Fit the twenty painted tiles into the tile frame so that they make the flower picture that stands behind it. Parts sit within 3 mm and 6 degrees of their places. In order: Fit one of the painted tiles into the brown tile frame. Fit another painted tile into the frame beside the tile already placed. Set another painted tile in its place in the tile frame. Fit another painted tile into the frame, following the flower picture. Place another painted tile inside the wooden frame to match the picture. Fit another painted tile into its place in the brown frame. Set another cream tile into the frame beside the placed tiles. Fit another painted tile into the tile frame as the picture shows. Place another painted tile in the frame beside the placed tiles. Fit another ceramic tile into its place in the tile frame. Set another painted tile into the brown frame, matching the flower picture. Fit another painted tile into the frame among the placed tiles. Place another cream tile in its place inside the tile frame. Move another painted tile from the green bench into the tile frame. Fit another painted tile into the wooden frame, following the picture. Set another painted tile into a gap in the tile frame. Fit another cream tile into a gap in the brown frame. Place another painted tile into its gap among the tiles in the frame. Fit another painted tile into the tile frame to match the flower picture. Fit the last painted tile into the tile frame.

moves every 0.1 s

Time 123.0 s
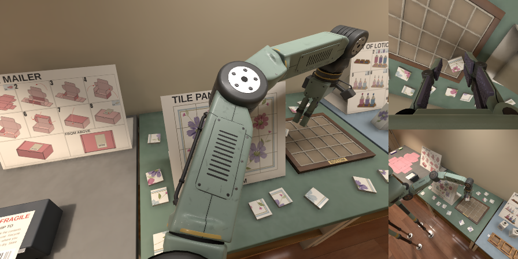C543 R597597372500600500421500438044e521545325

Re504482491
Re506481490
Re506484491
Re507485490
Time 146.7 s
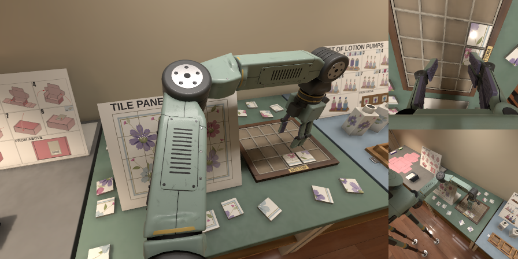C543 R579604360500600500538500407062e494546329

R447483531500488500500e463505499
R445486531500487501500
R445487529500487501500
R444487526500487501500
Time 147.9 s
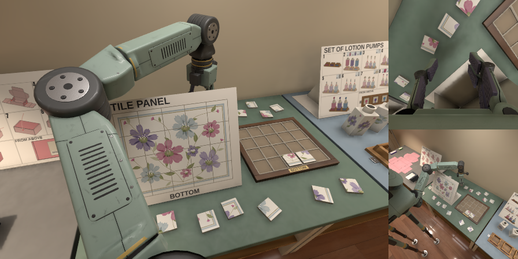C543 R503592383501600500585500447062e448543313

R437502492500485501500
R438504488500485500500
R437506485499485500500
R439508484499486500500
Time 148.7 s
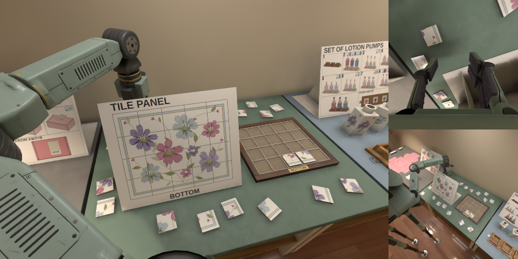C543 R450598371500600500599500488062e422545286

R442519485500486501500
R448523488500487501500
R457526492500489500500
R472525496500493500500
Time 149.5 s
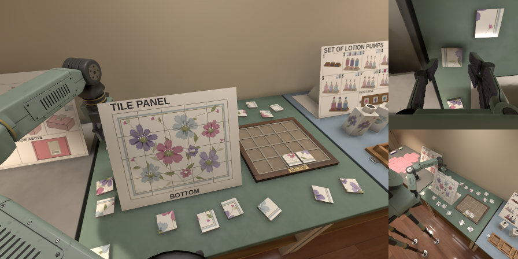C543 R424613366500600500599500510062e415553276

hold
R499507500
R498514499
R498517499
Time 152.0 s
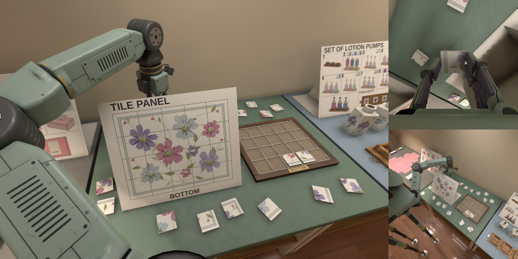C543 R472591374499600500576500435047e430544296

R557482512500527499500
R556484511501527500500
R558485509501527500500
R557486507500527500500
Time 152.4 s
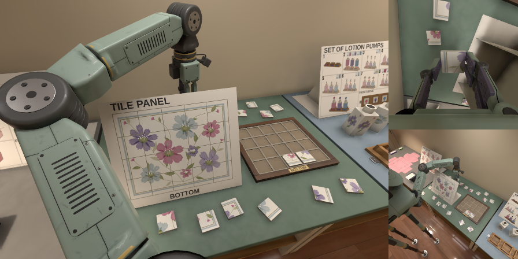C543 R497584379500600500544500410047e443542308

R557487505500527499500
R559488503500528499500
R558490500500527500500
R559492498501528500500
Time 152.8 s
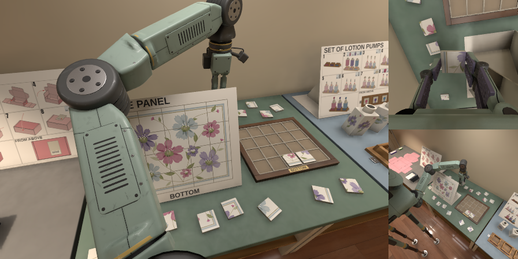C543 R521579380500600499504499400047e460541319

R560494496501528500500
R559495494500527499500
R559497492500527499500
R558500490500527499500
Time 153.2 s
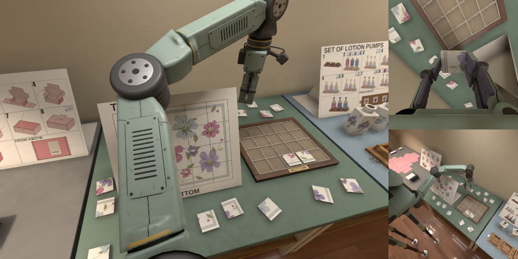C543 R547577377500600499463499407047e478542326

R557502488500527500500
R557504487501526500500
R558507486501527499500
R558511486500527499500
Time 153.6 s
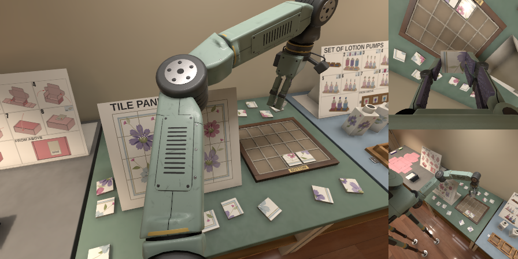C543 R572579372500600500430500429047e498544328

R557516487500526500500
R557521487500525500500
R552529488501523499500
R548537490501522499500
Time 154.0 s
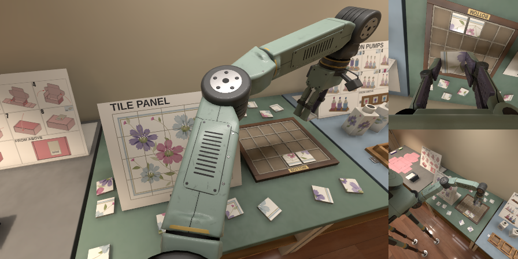C543 R596588366499600500409499459047e518549328

R536544494500517499500
R524546497500511499500
R512538499500505499500
R504525500
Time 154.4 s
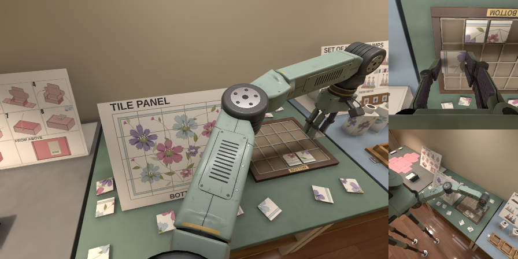C543 R608606364500600500403500477047e527559327

R500512500
R499504500501500500500
hold
hold
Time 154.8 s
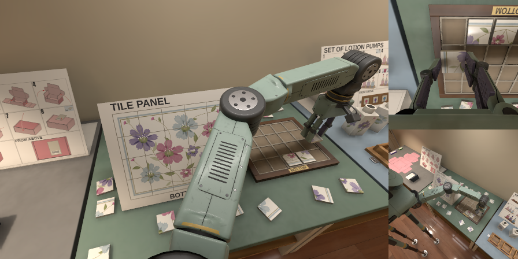C543 R608609364500600500403500477047e526560328

hold
hold
Re501494499
Re501486497
Re500477494
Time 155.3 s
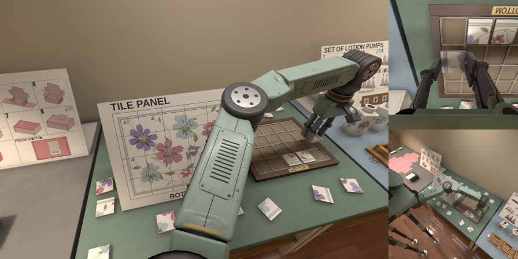C543 R608609364500600500403500477047e526557327

Re501474492
Re504475491
Re504477490
Re506478489
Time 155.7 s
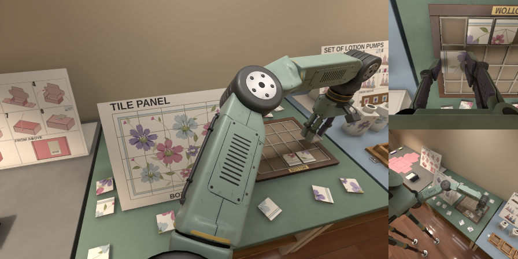C543 R608609364500600500403500477047e527547324

Re507480489
Re508482489
Re510483488
R500500500e511483486
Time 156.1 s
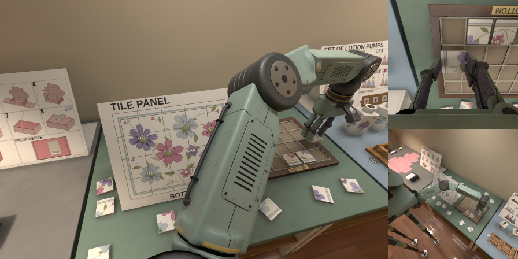C543 R608609364500600500403500477047e530539319

Re511485486
Re510488488
hold
hold
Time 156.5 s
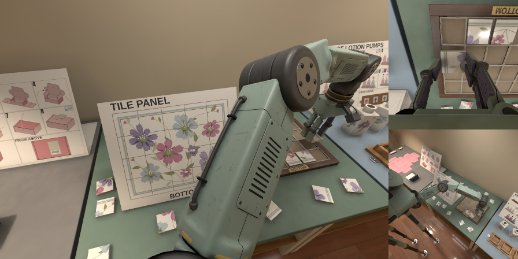C543 R608609364500600500403500477047e534534314

hold
R500504500
R500508499
R500513499e496508507
R500514499e494511510
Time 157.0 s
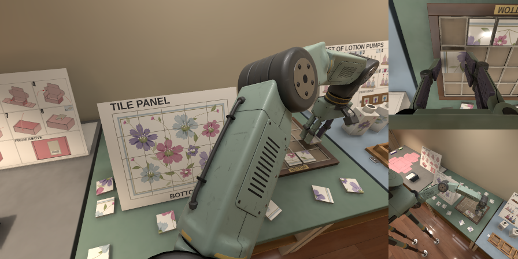C543 R608612364500600500403500477047e533535315

R499513500e495510509
R500510500e497507506
R500507500e498506505
R500505500e498505504
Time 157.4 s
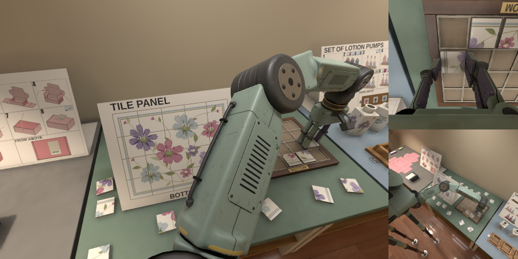C543 R608617364500600500403500477047e532539318

R500503500e498505504
R500502500499500500510e498505503
R500501500499500500507
hold
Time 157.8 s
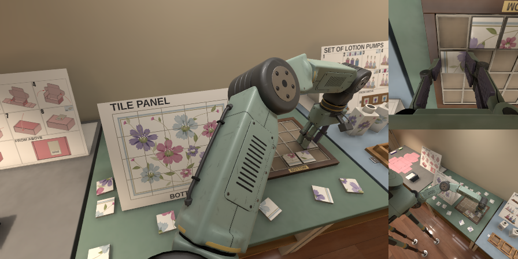C543 R608618364500600499403500477051e531541319

hold
R499499500501500500507
R495494501501497500500e493498502
R490489503500491500500e486499505
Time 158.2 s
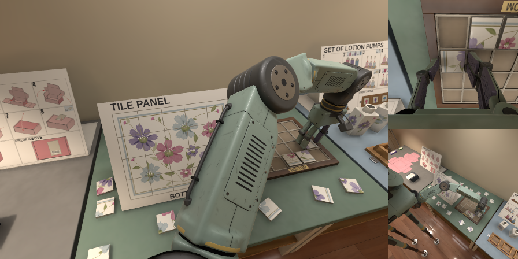C543 R607617364500600500403500476060e530540320

R479486507499482500500e476498508
R469486509500474500500e466497511
R461487511500468500500e459498511
R457489512500464500500e457501511
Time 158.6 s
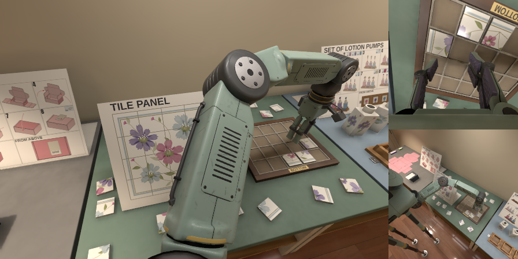C543 R595611368500600500418500443062e516539324

R456491512499462500500e456506511
R456493512499462500500e456512511
R456494513500462501500e457518510
R455494513500462501500e458520508
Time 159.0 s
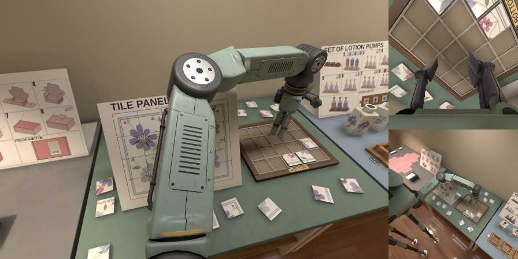C543 R576607373500600500460500408062e497544328

R455494513500462500500e462511503
R455496513500462500500e465507500
R456496512499462501500e469503497
R456497512499462501500
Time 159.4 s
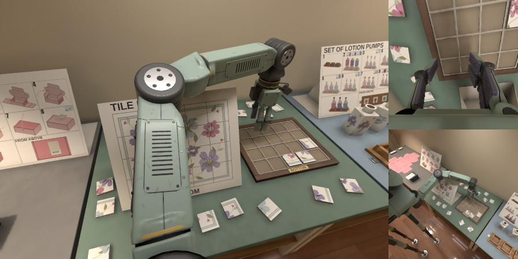C543 R556605378500600500516500401062e481548328

R456497512500462501500
R456497513500462500500e471502493
R456497513500462500500e472506494
R455498513500462500500
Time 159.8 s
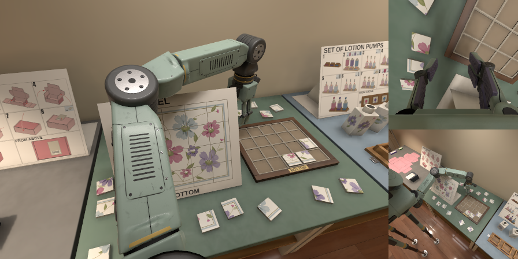C543 R538604384500600500566500425062e469547325

R455498512500462501500
R456499512500463501500
R456500513500462500500
R456500513500463500500e481503492
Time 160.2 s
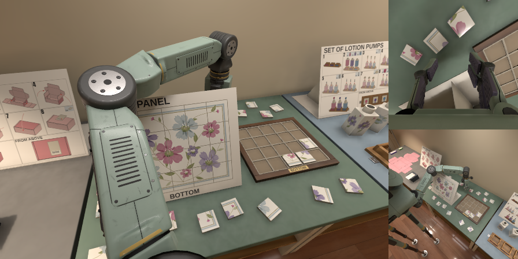C543 R519604389500600500596500472062e460545321

R454501513500462501500e481509494
R455502512500462501500
R460503511500465500500
R464505510500469500500
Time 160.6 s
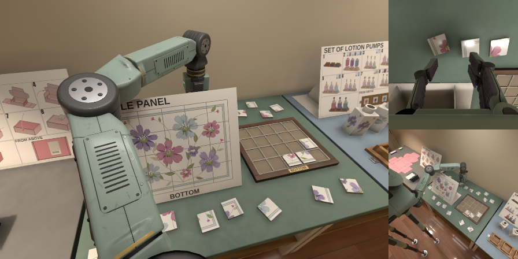C543 R499604394500600500596500527062e452548318

R474507508500478500500
R484508505500486500500
R493505502500493501500
R497501500500498501500
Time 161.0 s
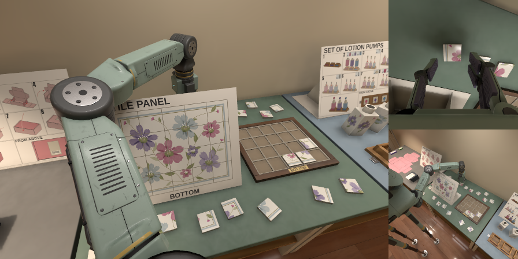C543 R491607397500600500587500549062e450549317

R500499500
hold
hold
Re504489497
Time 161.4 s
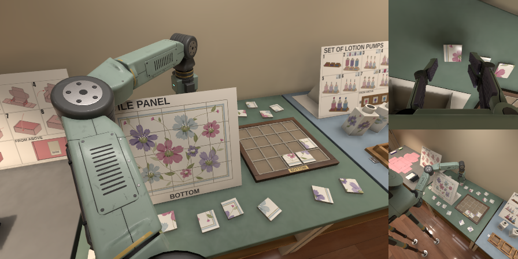C543 R491607397500600500587500549062e450548317

Re509478496
R500500500e512474495
Re513476495
Re515477495
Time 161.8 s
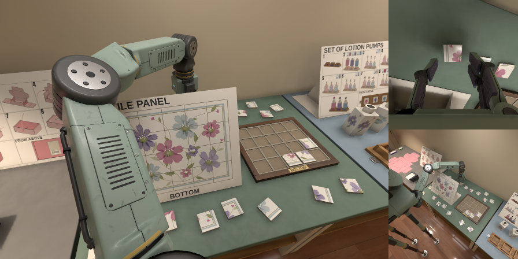C543 R492607397500600500587500549062e455539315

Re516477495
Re512484497
hold
hold
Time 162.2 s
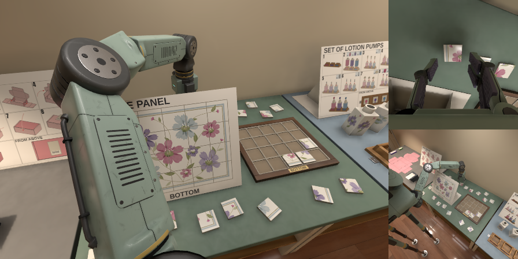C543 R491607397500600500587500549062e460532314

hold
R500506500e496506501
R500514500e491513503
R499521500e489518505
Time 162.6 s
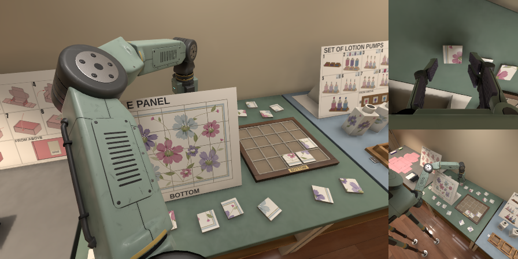C543 R492611397500600500587500549062e458535314

R499524500e488520505
R499522500e489521505
R500518500e490520504
R500512500e493515503
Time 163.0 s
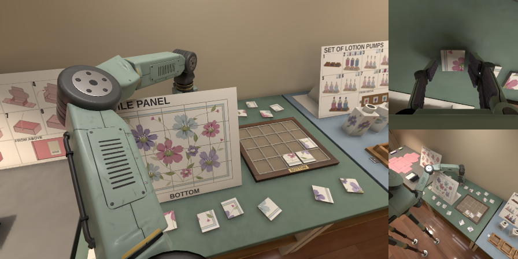C543 R491620397500600500587500549062e453544316

R500507500500500500482e495509501
hold
hold
hold
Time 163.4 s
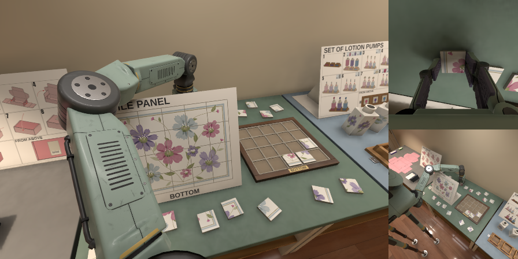C543 R491621397500600500587500549048e452546317

hold
hold
R500498500
R503492500500503500496e498504500
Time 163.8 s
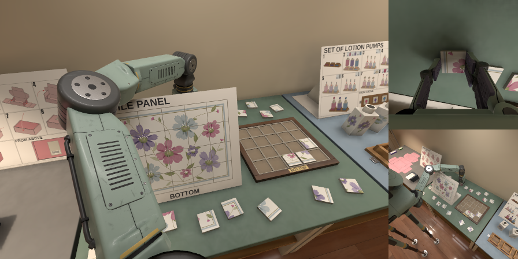C543 R491620397500600500588500548047e452546317

R508485499500507500500e498506501
R518479498500515500500e503502502
R528473496500524500500e507503505
R535469494500530500500e512500507
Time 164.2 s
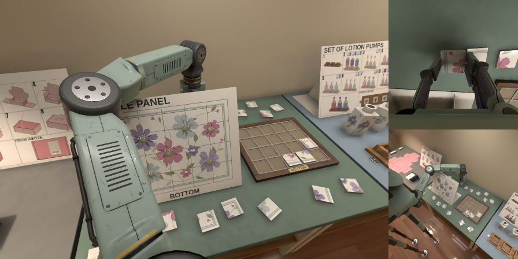C543 R500610395500600500597500523047e453547318

R539467494500533500500
R540467494500534500500
R541467493499534500500
R541469492499533500500
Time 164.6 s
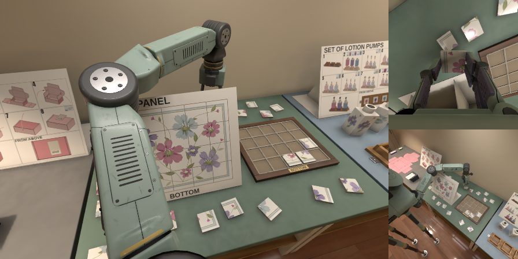C543 R518596393500600500596500473047e462544321

R542470492500533499500
R544472491500535499500
R544475491500535500500
R545479491500534500500
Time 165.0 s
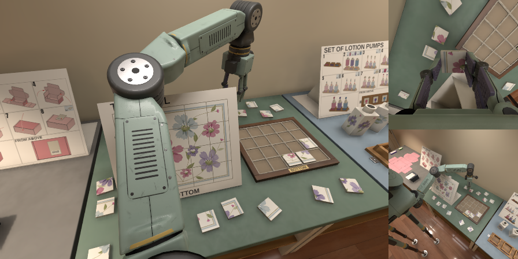C543 R537584389500600500570500429047e474541324

R547482491500534500500
R548487490500535500500
R548492490500536500500
R547498491500535499500
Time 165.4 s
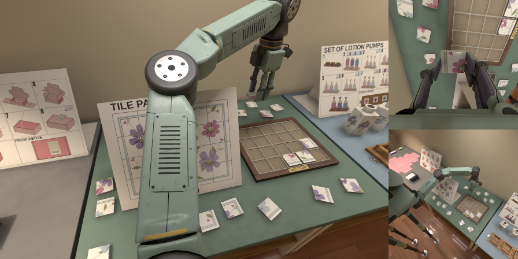C543 R557579384499600499525500403047e490541327

R549502491500535499500
R549508490501536499500
R546513491501536500500
R545517492500536500500e536509498
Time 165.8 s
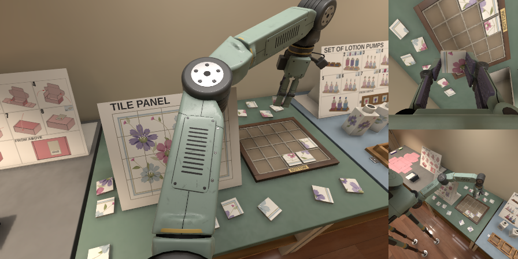C543 R578583381499600500472500404047e506545328

R544521492500535500500e535510497
R543525493500537499500e533514497
R539527494500537499500
R534530496500537499500
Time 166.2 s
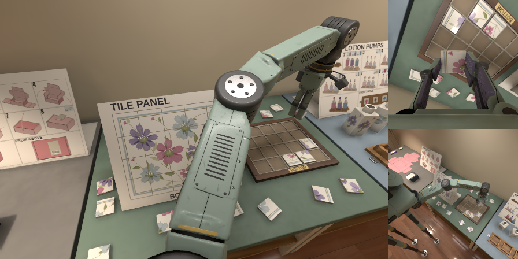C543 R595594378500600499427499432047e522550327

R530532497501536499500
R523535499501534500500
R516535501500530500500
R508530501500520499500
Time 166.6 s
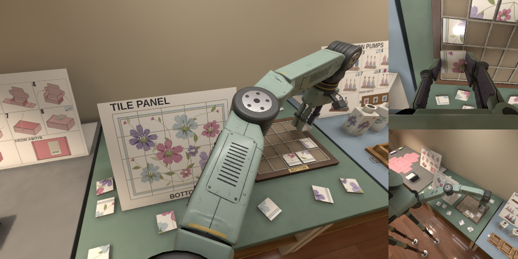C543 R604609377500600499404499473047e531559326

R503522501500509499500
R500512500
hold
hold
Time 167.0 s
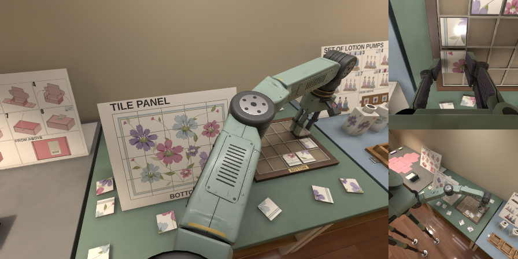C543 R605614377500600500403500477047e531562327

hold
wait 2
Re501492498
Re501485496
Re502483495
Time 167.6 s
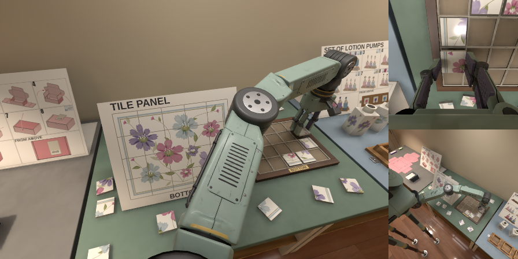C543 R605613377500600500403500477047e531559326

Re503483495
Re504484494
Re505485493
Re506485492
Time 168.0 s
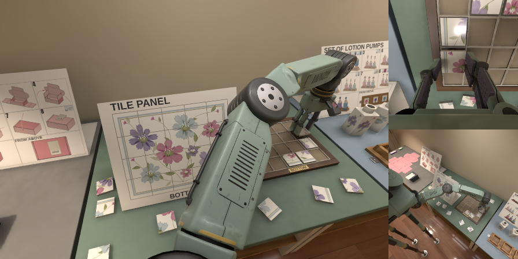C543 R605613377500600499403500477047e532552323

Re506486492
Re507487492
Re508488492
Re509489491
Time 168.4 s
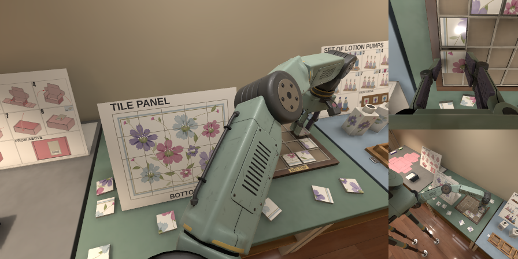C543 R605614377500600499403500477047e535546320

Re508492492
hold
hold
hold
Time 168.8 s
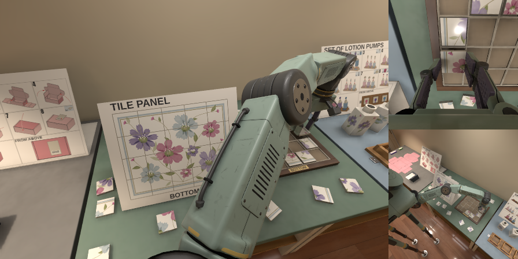C543 R605613377500600500403500477047e537544318

R500504500
R499508500
R499510500
R500508500e496504504
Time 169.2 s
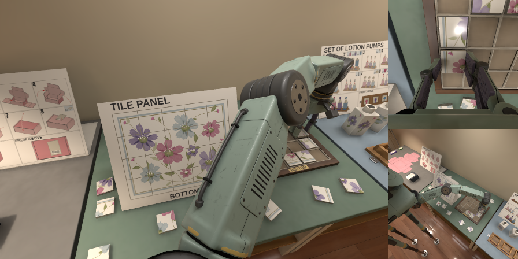C543 R604616377500600500403500477047e537545318

R500505500e496505504
R500503500500500500510e497504503
R500502500500500500507
R500500500
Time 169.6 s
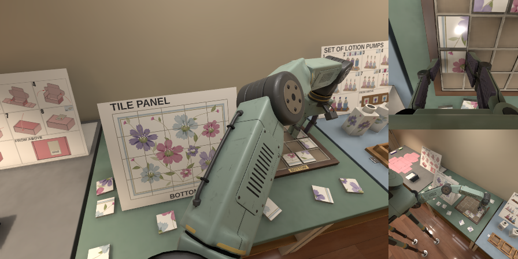C543 R604618377500600500403500477055e536547320

hold
R499499500500499500507
R496494501500496500500
R492489502500491500500e489496504
R482486504500482500500e478494508
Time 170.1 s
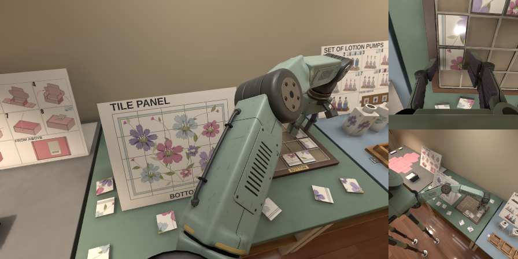C543 R603615378500600500404500471062e534545320

R472487507500473500500e469493511
R466488508500466500500e463494512
R463489509500462500500e460498513
R462491509500461500500e459502512
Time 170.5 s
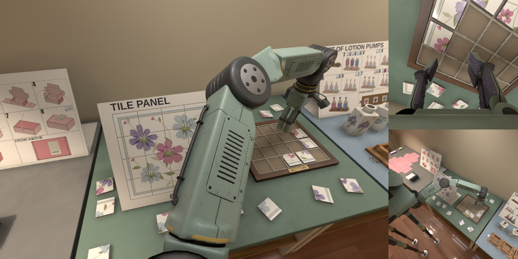C543 R589610381500600500428500431062e518543325

R462493509500461501500e461509512
R462494510500460501500e462510509
R461495510499460500500e465508507
R461495510499460500500e467502502
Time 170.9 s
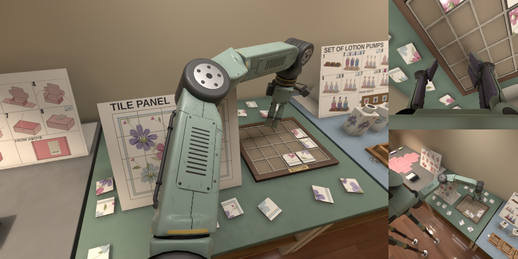C543 R573607385500600500479500402062e502546329

R462496509500461500500e469503502
R462496509500461501500e470501499
R461498510500460500500e472498498
R462498509500461500500e473500498
